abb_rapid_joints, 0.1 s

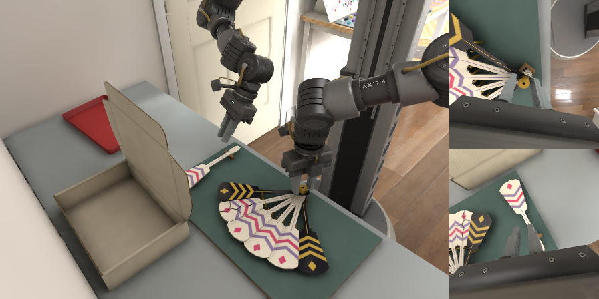R joints 17 33 -60 109 -17 -85 -77, 432 -223 117, 46 -20 -87, -41 -91 0, 16. L joints 54 3 -97 69 -67 -30 -149, 424 33 60, 0 0 -100, -86 51 0, 31. Torso joints 931. Base. Camera 1000 286 705, -57 -51 -64, -63 77 -5
T_ROB_R: MoveAbsJ [17.3,33.1,-59.5,108.8,-17.5,-85.2,-77.0], vmax, fine, tool0;
T_ROB_R: g_MoveTo 15.8;
T_ROB_L: MoveAbsJ [53.8,3.0,-97.1,68.9,-67.1,-30.4,-148.8], vmax, fine, tool0;
T_ROB_L: g_MoveTo 31.3;
Set_torso [930.5];
Set_base [0.0,0.0,0.0];

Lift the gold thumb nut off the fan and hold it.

T_ROB_L: MoveAbsJ [54.0,2.9,-97.3,68.9,-67.1,-30.2,-149.6], vmax, fine, tool0;
